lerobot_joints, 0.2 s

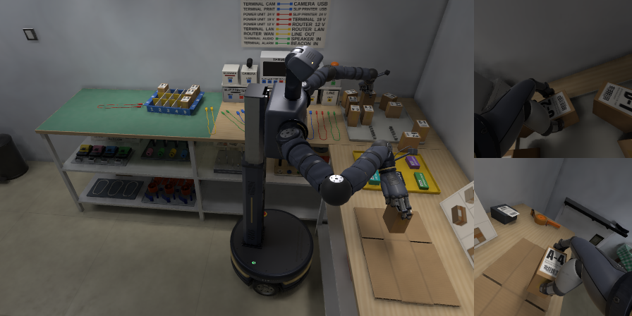R joints 109 64 -105 126 55 -113 136, 484 -372 232, 28 -12 -95, 18 -97 17, 75, tips 15 3 124, 23 94 126, 6 92 125, -10 43 56, -22 41 51. L joints 86 67 -100 42 61 -63 97, 520 789 107, 25 7 -97, 25 -97 0, 48, tips 15 -15 124, 24 -78 125, 7 -78 125, -10 -40 58, -21 -40 53. Torso joints 680. Base. Camera 98 -1245 1091, -19 76 -62, 98 22 -3
{"right_j1.pos": 108.7, "right_j2.pos": 63.8, "right_j3.pos": -104.5, "right_j4.pos": 125.7, "right_j5.pos": 55.3, "right_j6.pos": -113.1, "right_j7.pos": 135.6, "right_grip.pos": 78, "right_thumb_x.pos": 14.8, "right_thumb_y.pos": 3.3, "right_thumb_z.pos": 124.5, "right_index_x.pos": 23.4, "right_index_y.pos": 94.3, "right_index_z.pos": 125.7, "right_middle_x.pos": 6.2, "right_middle_y.pos": 92.5, "right_middle_z.pos": 125.0, "right_ring_x.pos": -9.7, "right_ring_y.pos": 43.3, "right_ring_z.pos": 55.5, "right_little_x.pos": -22.1, "right_little_y.pos": 41.5, "right_little_z.pos": 50.6, "left_j1.pos": 85.9, "left_j2.pos": 67.1, "left_j3.pos": -100.3, "left_j4.pos": 42.4, "left_j5.pos": 61.0, "left_j6.pos": -63.0, "left_j7.pos": 97.2, "left_grip.pos": 50, "left_thumb_x.pos": 15.3, "left_thumb_y.pos": -14.9, "left_thumb_z.pos": 124.4, "left_index_x.pos": 23.9, "left_index_y.pos": -77.7, "left_index_z.pos": 125.2, "left_middle_x.pos": 6.5, "left_middle_y.pos": -77.8, "left_middle_z.pos": 125.0, "left_ring_x.pos": -9.6, "left_ring_y.pos": -40.2, "left_ring_z.pos": 58.3, "left_little_x.pos": -21.4, "left_little_y.pos": -40.4, "left_little_z.pos": 52.8, "t1.pos": 680.0, "forward.pos": 0.0, "left.pos": 0.0, "turn_left.pos": 0.0}

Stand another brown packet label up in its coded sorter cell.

{"right_j1.pos": 108.8, "right_j2.pos": 63.9, "right_j3.pos": -104.5, "right_j4.pos": 125.9, "right_j5.pos": 55.3, "right_j6.pos": -113.2, "right_j7.pos": 135.5, "right_grip.pos": 63, "right_thumb_x.pos": 15.8, "right_thumb_y.pos": 29.0, "right_thumb_z.pos": 122.6, "right_index_x.pos": 23.2, "right_index_y.pos": 85.6, "right_index_z.pos": 126.7, "right_middle_x.pos": 6.5, "right_middle_y.pos": 78.3, "right_middle_z.pos": 123.3, "right_ring_x.pos": -9.9, "right_ring_y.pos": 42.7, "right_ring_z.pos": 55.6, "right_little_x.pos": -21.8, "right_little_y.pos": 41.5, "right_little_z.pos": 50.5, "left_j1.pos": 90.5, "left_j2.pos": 70.3, "left_j3.pos": -99.3, "left_j4.pos": 49.5, "left_j5.pos": 57.7, "left_j6.pos": -68.8, "left_j7.pos": 98.2, "left_grip.pos": 35, "left_thumb_x.pos": 17.2, "left_thumb_y.pos": -39.8, "left_thumb_z.pos": 119.4, "left_index_x.pos": 22.7, "left_index_y.pos": -64.6, "left_index_z.pos": 123.3, "left_middle_x.pos": 6.3, "left_middle_y.pos": -65.6, "left_middle_z.pos": 122.0, "left_ring_x.pos": -9.6, "left_ring_y.pos": -41.0, "left_ring_z.pos": 57.1, "left_little_x.pos": -21.2, "left_little_y.pos": -41.0, "left_little_z.pos": 51.8, "t1.pos": 680.2, "forward.pos": 0.0, "left.pos": 0.0, "turn_left.pos": 0.0}
